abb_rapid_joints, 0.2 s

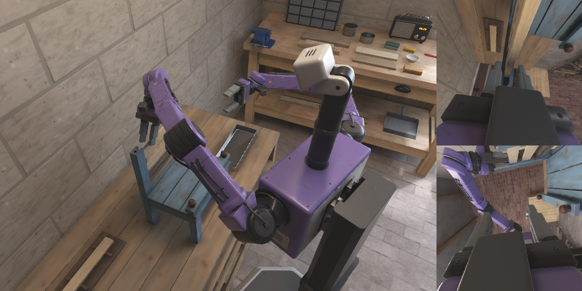R joints 95 58 79 89 28 -77 14, 528 -126 410, -10 100 0, 0 0 -100, 66. L joints 133 9 36 62 -5 -131 3, 567 239 412, -18 47 -86, -94 -35 1, 28. Torso joints 781. Base. Camera -212 657 1196, 51 -51 -69, -70 -71 0
T_ROB_R: MoveAbsJ [95.1,58.2,79.1,89.2,27.6,-77.0,14.4], vmax, fine, tool0;
T_ROB_R: g_MoveTo 66.4;
T_ROB_L: MoveAbsJ [132.8,9.3,36.5,61.6,-4.9,-131.2,3.4], vmax, fine, tool0;
T_ROB_L: g_MoveTo 28.4;
Set_torso [780.9];
Set_base [0.0,0.0,0.0];

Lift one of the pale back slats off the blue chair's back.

T_ROB_R: MoveAbsJ [95.1,58.2,79.2,89.3,27.6,-77.0,14.3], vmax, fine, tool0;
T_ROB_L: MoveAbsJ [131.8,10.0,36.6,63.8,-7.8,-127.7,2.9], vmax, fine, tool0;
Set_base [-0.2,0.0,0.0];
